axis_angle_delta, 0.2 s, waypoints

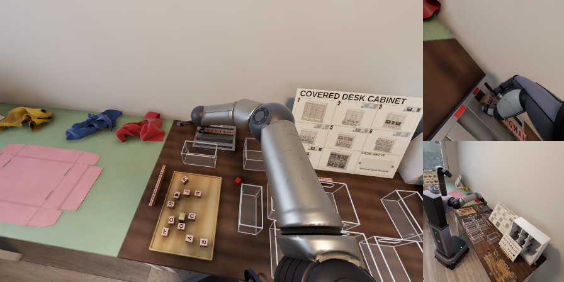R 673 -190 31, 2 -1 -100, 88 -47 3, 9, tips 13 25 105, 13 54 105, 5 37 53, -8 36 47. Base. Head -20 49. Camera 125 -28 611, 62 -22 -76, -34 -94 0

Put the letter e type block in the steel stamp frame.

position: 0.0 0.0 0.2; gripper: 0.9; thumb: 0.0 -0.2 0.0; index: 0.0 0.2 0.0; middle: 0.0 0.0 0.0; ring: 0.0 0.0 0.0
base: 0.0 0.0 0.0
head: 0.1 0.0
